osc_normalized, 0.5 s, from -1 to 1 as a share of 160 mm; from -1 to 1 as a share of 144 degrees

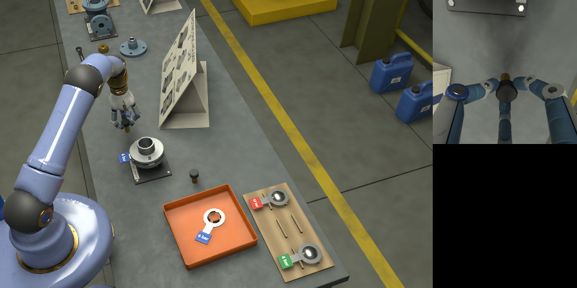R 356 485 78, 0 0 -100, -90 43 0, 25, tips 0 -18 146, 19 11 146, -19 11 146. Base. Camera 284 -742 1222, 22 65 -73, 95 -32 0

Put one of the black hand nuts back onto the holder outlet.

[0.144, -0.449, 0.431, -0.001, 0.003, 0.302, 0.85, 0.000, 0.000, 0.000, 0.000, 0.000, 0.000, 0.000, 0.000, 0.000, 0.000, 0.000, 0.000]
